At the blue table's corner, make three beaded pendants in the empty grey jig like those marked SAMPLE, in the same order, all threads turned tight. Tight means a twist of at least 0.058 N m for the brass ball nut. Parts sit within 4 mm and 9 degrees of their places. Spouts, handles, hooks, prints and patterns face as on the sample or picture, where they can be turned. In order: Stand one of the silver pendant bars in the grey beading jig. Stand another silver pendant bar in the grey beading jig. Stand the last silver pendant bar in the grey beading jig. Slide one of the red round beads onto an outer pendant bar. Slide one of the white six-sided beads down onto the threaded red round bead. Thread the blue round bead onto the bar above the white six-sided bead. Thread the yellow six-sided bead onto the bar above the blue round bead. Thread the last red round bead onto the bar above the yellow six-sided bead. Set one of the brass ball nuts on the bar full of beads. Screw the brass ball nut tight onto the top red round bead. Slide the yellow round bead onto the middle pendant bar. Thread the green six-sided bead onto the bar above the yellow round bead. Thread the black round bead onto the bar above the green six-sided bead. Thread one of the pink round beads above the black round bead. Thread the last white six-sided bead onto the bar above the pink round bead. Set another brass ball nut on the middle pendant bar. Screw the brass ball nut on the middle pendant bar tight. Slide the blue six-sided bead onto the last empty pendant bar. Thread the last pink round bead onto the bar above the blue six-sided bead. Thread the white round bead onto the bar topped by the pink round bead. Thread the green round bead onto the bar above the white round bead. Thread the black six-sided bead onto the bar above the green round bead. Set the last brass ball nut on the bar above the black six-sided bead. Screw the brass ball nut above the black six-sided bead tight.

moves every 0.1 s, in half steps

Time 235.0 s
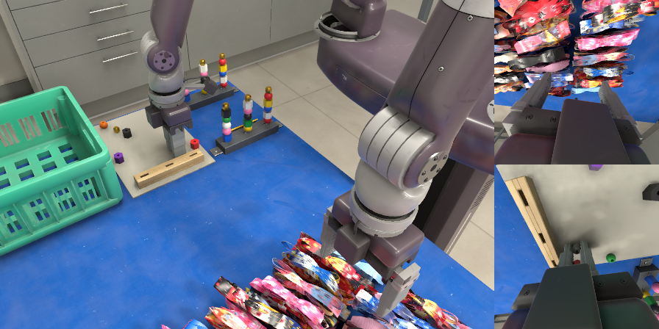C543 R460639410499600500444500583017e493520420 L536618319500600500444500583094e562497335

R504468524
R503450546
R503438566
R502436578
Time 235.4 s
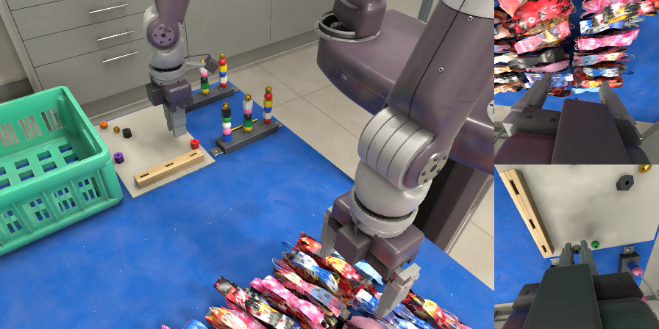C543 R461629419499600499444500583017e497512428 L536618319500600500444500583094e562497335

R502436584
R502438586
R502440586
R502446586
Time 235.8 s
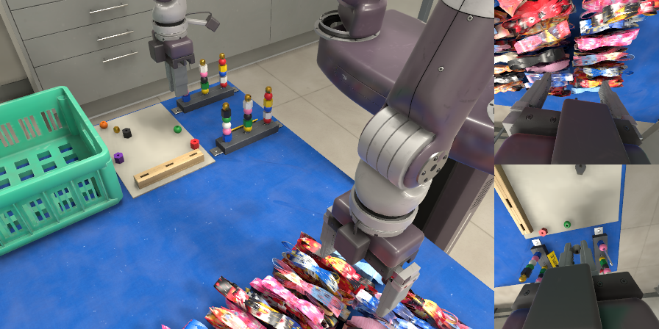C543 R461616438499600499444500583017e503503439 L536618319500600500444500583094e562497335

R502450586
R503466572
R502484550
R502500526
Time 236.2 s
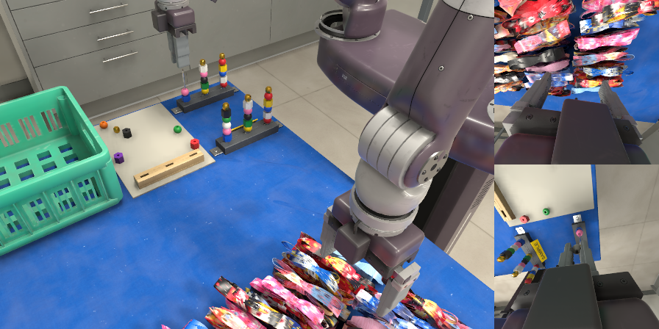C543 R461609453499600500444500583017e507499446 L536618320500600500444500583094e562498335

R501506510
R502504502
hold
hold
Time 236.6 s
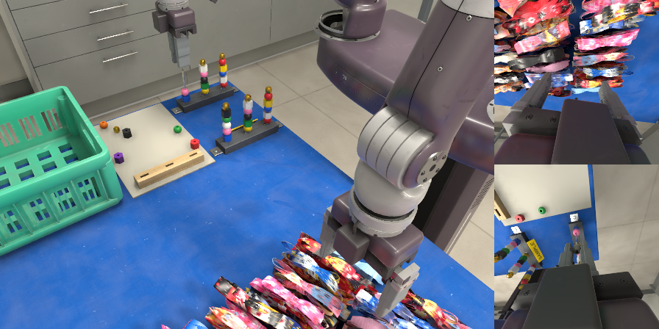C543 R461610455499600500444499583017e506500447 L536618319500600500444500583094e562497335

R502498500
hold
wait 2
R502508500
R502516500
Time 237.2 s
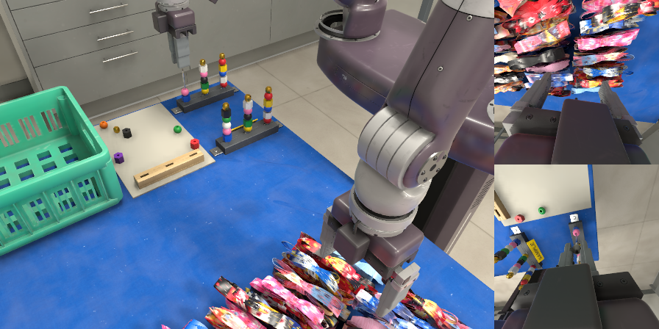C543 R461611455499600500444499583017e505500447 L536618319500600500444500583094e562497335

R500518500
R502520500
R504528500
R502538500
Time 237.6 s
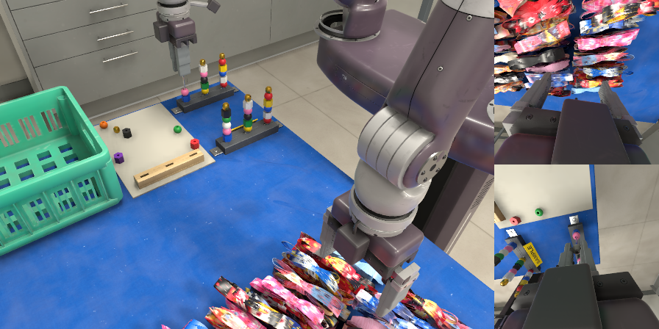C543 R461616454499600500444500583017e502503447 L536618319500600500444500583094e562497335

R502542500
R502542500
R502530500
R502514500
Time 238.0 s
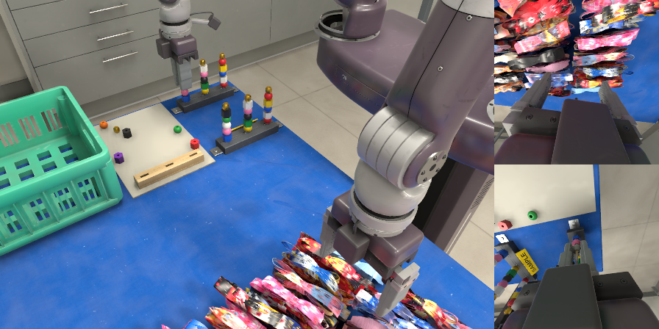C543 R460625455499600500444500583017e498509448 L536618319500600500444500583094e562497335

R504504500
R504500500500500500510
R502498500500500500509
hold
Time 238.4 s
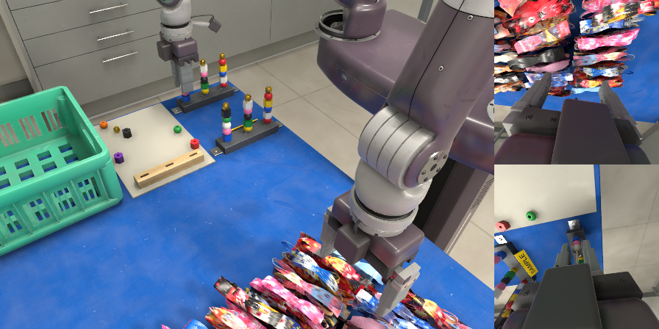C543 R461626455499600500444499583026e497510448 L536618319500600500444500583094e562497335

hold
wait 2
R492490495
R479486485
R462488467
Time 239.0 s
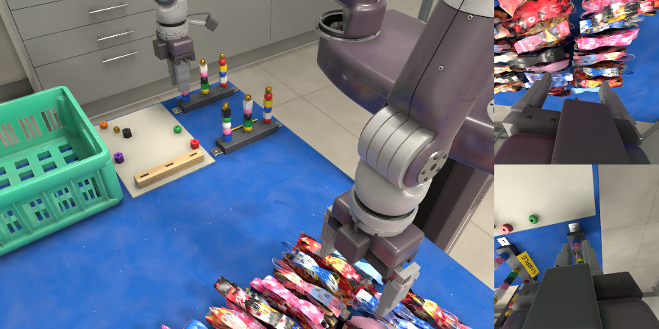C543 R458625453499600500444499583026e497510447 L536618320500600500444500583094e562497335

R450492447
R467502430
R492510418
R523518424
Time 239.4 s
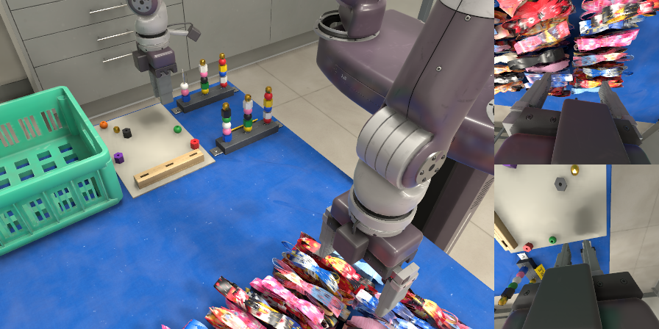C543 R451625438500600501444499583026e493512439 L536618319500600500444500583094e562497335

R542522437
R539522457
R530520478
R515514491
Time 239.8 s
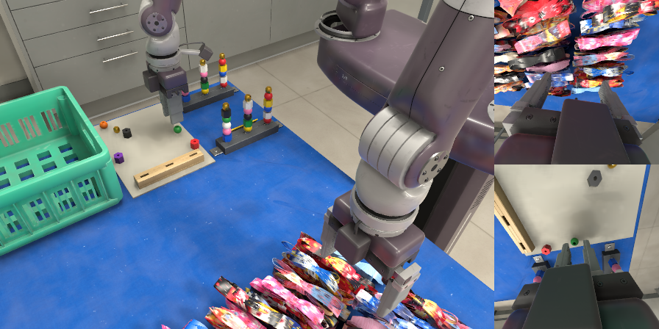C543 R458630428499600500444499583026e494514433 L536618319500600500444500583094e562497335

R506510498
hold
hold
hold
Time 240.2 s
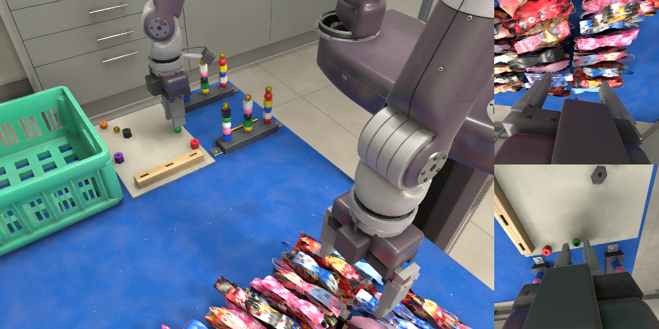C543 R458632428499600500444500583026e494514432 L536618319500600500444500583094e562497335

hold
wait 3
R504510500
R504522500
R502524500
